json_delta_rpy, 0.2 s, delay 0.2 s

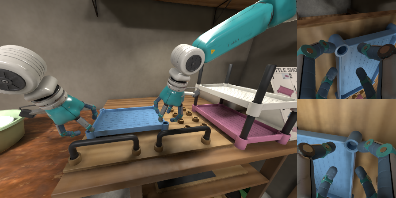R 465 -219 87, 31 7 -95, -56 82 -13, 49, tips 0 -31 123, 31 0 123, 0 31 123, -32 0 123. L 513 63 83, 41 -28 -87, 79 59 18, 50, tips 0 31 123, 32 0 123, 0 -31 124, -32 0 123. Base. Head -21 20. Camera 164 -33 279, 88 -34 -34, -36 -93 0

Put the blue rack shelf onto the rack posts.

{"right": {"position": {"x": 0.3, "y": -0.6, "z": -15.7}, "rotation": {"roll": 0.0, "pitch": 0.0, "yaw": -0.5}, "grip": 0.32, "thumb": {"thumb_x": 0.0, "thumb_y": 2.0, "thumb_z": 0.5}, "index": {"index_x": -2.0, "index_y": 0.0, "index_z": 0.5}, "middle": {"middle_x": 0.0, "middle_y": -2.1, "middle_z": 0.5}, "ring": {"ring_x": 2.5, "ring_y": 0.0, "ring_z": 0.0}}, "left": {"position": {"x": 1.1, "y": -1.0, "z": -15.8}, "grip": 0.30, "thumb": {"thumb_x": 0.0, "thumb_y": -2.5, "thumb_z": 0.0}, "index": {"index_x": -2.5, "index_y": 0.0, "index_z": 0.0}, "middle": {"middle_x": 0.0, "middle_y": 2.9, "middle_z": 0.0}, "ring": {"ring_x": 3.0, "ring_y": 0.0, "ring_z": 0.0}}}
